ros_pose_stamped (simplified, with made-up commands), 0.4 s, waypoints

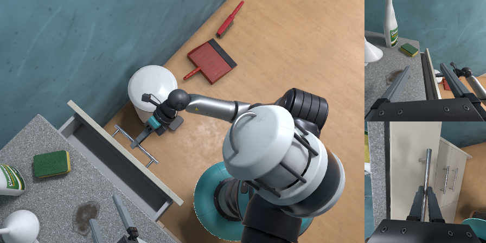R 432 -30 34, 45 69 -57, -22 -54 -82, 12. L 386 187 305, 69 -57 -45, -43 -82 38, 80. Camera 214 118 1127, 8 -25 -97, -94 -33 0
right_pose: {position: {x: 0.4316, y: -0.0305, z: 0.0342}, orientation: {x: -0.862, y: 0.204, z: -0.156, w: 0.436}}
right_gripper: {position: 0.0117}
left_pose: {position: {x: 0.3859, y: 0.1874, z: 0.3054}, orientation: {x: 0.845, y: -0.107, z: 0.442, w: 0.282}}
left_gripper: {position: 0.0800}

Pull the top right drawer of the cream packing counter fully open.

right_pose: {position: {x: 0.3761, y: -0.1708, z: 0.0334}, orientation: {x: -0.863, y: 0.205, z: -0.155, w: 0.435}}
right_gripper: {position: 0.0000}
left_pose: {position: {x: 0.3857, y: 0.1868, z: 0.3054}, orientation: {x: 0.845, y: -0.107, z: 0.442, w: 0.282}}
